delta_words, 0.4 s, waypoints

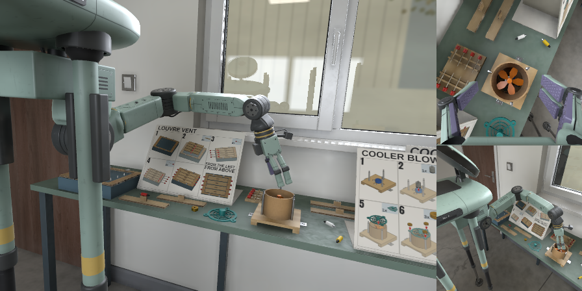R 213 233 832, 38 93 4, 11 0 -99, 111. Base. Camera 1114, 1 16 99, 100 -6 0

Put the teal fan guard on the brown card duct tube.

R left 92 down 13 away 3 tipaway 1 ccw 7 tipleft 2 close 51 B500500500
